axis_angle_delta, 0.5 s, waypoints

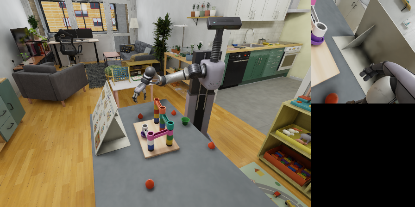R 298 -596 159, 1 1 -100, 52 -85 0, 54, tips 12 6 104, 19 73 105, 5 72 105, -9 34 55. Base. Camera 1197 -569 636, -87 7 -49, 9 100 0

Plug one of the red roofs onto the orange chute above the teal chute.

position: -1.0 -0.9 -9.2; rotation: 0.06 -0.03 1.00 1.0; gripper: 5.4; thumb: 0.0 0.0 0.0; index: 0.0 -0.1 0.0; middle: 0.0 0.1 0.0; ring: 0.0 0.0 0.0
base: 0.0 0.0 0.0
